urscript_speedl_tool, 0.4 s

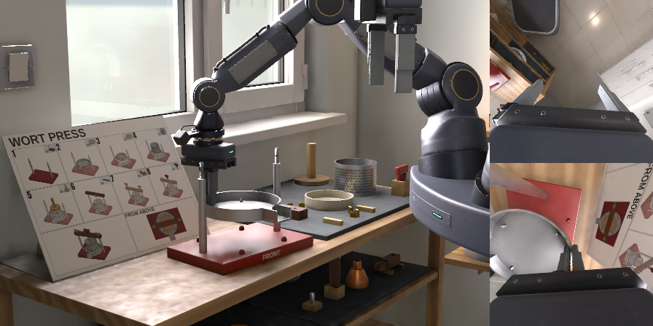R -79 383 1623, 0 100 0, -86 0 51, 4. L 191 84 1037, 0 100 0, 12 0 -99, 110. Base. Camera 490, 0 18 98, 100 1 0

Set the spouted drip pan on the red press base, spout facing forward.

speedl(in_tool([-0.001, 0.001, 0.102, 0.00, 0.00, 0.00]), a=5) # right
rq_move(254) # right
speedl(in_tool([0.000, 0.000, 0.000, 0.00, 0.00, 0.00]), a=5) # left
rq_move(0) # left
set_base([0.000, 0.000, 0.000])
